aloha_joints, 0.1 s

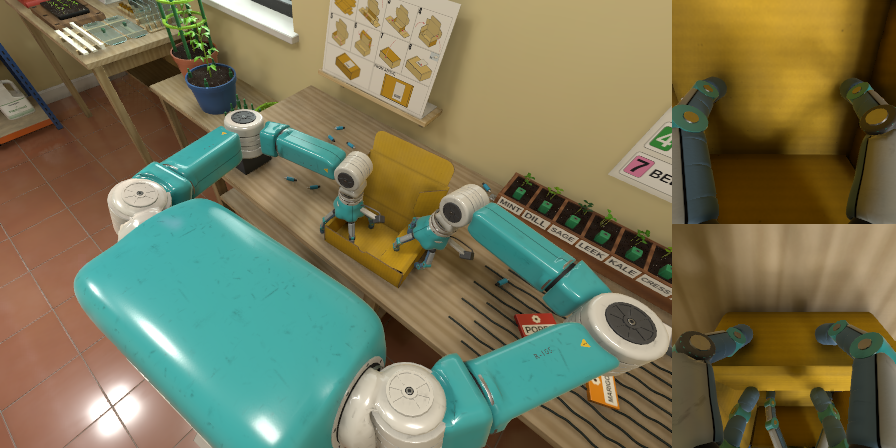R joints 84 59 -72 113 97 -71 -62, 438 -137 61, 2 28 -96, -68 70 19, 74, tips 0 -43 123, 43 0 123, 0 45 124, -42 0 123. L joints 84 31 -71 101 -96 92 -51, 419 50 14, 0 2 -100, -72 -69 -1, 118, tips 0 66 123, 67 0 123, 0 -65 123, -67 0 123. Torso joints 311. Base. Camera -51 -229 733, 51 34 -79, 59 -81 3
[1.471, 0.545, -1.242, 1.756, -1.679, 1.601, -0.882, 0.94, 0.000, 0.066, 0.123, 0.067, 0.000, 0.123, 0.000, -0.065, 0.123, -0.067, 0.000, 0.123, 1.469, 1.029, -1.248, 1.968, 1.685, -1.246, -1.088, 0.59, 0.000, -0.043, 0.123, 0.043, 0.000, 0.123, 0.000, 0.045, 0.124, -0.042, 0.000, 0.123, 0.311, 0.000, 0.000, 0.000]

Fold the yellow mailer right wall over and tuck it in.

[1.471, 0.522, -1.265, 1.735, -1.688, 1.610, -0.883, 0.92, 0.000, 0.064, 0.124, 0.065, 0.000, 0.124, 0.000, -0.065, 0.124, -0.064, 0.000, 0.124, 1.528, 0.957, -1.319, 1.919, 1.654, -1.333, -1.045, 0.58, 0.000, -0.043, 0.123, 0.043, 0.000, 0.123, 0.000, 0.044, 0.123, -0.043, 0.000, 0.123, 0.312, 0.000, 0.000, 0.000]
